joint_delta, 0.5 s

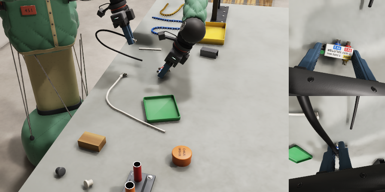R joints 112 2 -96 105 -90 70 -136, 590 324 125, 28 23 -93, -86 50 -13, 9. L joints -46 123 30 101 140 -75 70, 685 426 24, -31 -39 -87, -79 62 1, 62. Torso joints 507. Camera 1733 27 700, -78 23 -58, 31 95 -3

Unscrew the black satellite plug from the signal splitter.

R431569587474619440590491 L496499499499499504497523
